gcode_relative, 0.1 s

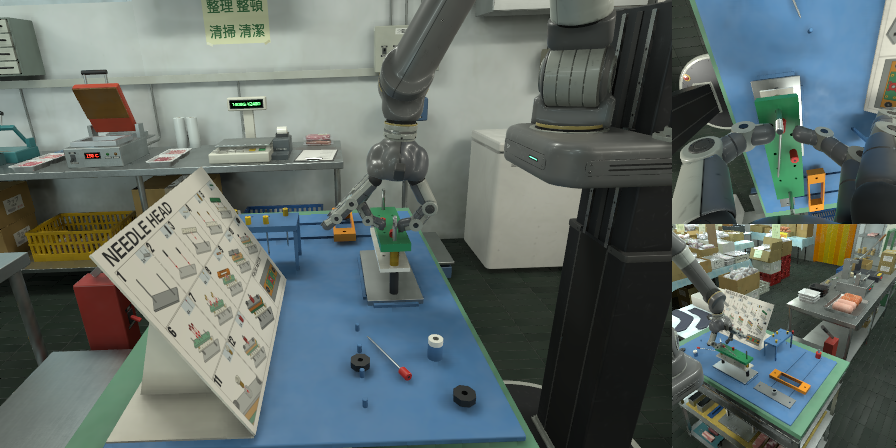R 442 127 153, 7 -2 -100, 99 -15 7, 20, tips 0 -23 158, 30 121 160, 0 21 160, -30 119 162. Base. Camera 541 902 458, 1 -94 -35, -100 0 -3

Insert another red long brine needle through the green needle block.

G91 G1 X0.7 Y0.5 Z-2.7 A0.0 B0.0 C0.0 S20.4
